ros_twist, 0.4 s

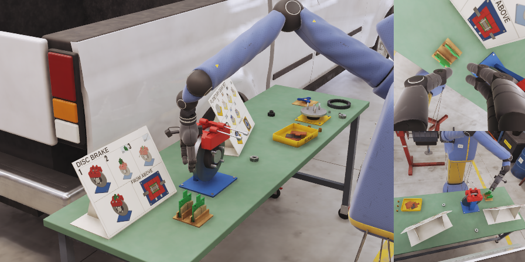R 752 223 216, 6 -14 -99, 68 -72 14, 30, tips 0 -27 177, 15 26 178, -15 26 178. Base. Camera -343 1772 1125, 52 -76 -38, -82 -57 0

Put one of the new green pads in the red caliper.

twist: {linear: {x: 0.002, y: 0.008, z: -0.160}, angular: {x: 0.00, y: -0.01, z: 0.06}}
gripper: {position: 0.030}
thumb: {thumb_x: 0.000, thumb_y: 0.000, thumb_z: 0.000}
index: {index_x: 0.000, index_y: 0.000, index_z: 0.000}
middle: {middle_x: 0.000, middle_y: 0.000, middle_z: 0.000}
cmd_vel: {linear: {x: 0.000, y: 0.000}, angular: {z: 0.000}}
